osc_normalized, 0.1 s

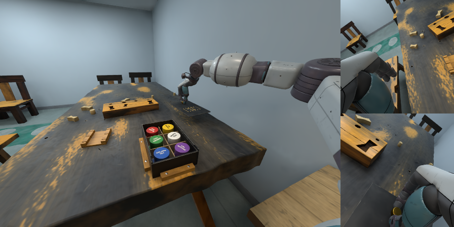R 828 -558 1077, 0 0 -100, 99 -16 0, 5, tips 22 39 153, 24 75 154, 9 54 81. L 650 251 1286, 0 0 -100, -100 0 0, 119, tips 21 14 152, 30 -130 154, 6 -130 154. Base. Head -34 24. Camera 240 -51 1323, 76 -51 -41, -56 -83 0

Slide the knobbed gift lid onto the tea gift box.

[-0.043, 0.065, 0.045, -0.005, -0.009, 0.113, 1.00, 0.000, 0.000, 0.000, 0.000, 0.000, 0.000, 0.000, 0.000, 0.000, 0.000, 0.000, 0.000, 0.000, 0.000, 0.000, -1.00, 0.000, 0.000, 0.000, 0.000, 0.000, 0.000, 0.000, 0.000, 0.000, 0.000, 0.000, 0.000, 0.000, 0.000]
